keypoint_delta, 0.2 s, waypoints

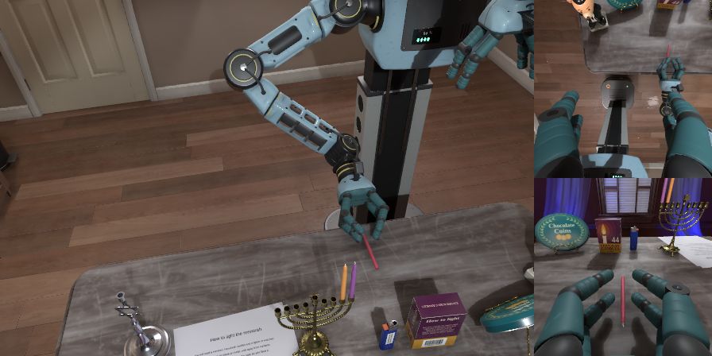R 168 706 611, 13 24 -96, -99 0 -14, 23, tips 19 -19 131, 19 20 131, -19 19 131, -19 -19 131. L 372 386 688, 0 100 0, -99 0 -14, 112, tips 19 66 131, 19 -66 131, -19 -66 131, -19 66 131. Camera 1609, -5 66 75, 100 7 0

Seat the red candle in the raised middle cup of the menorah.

R501513500488500499512500502t500504500i500496500m500496500r500504500 L500500500
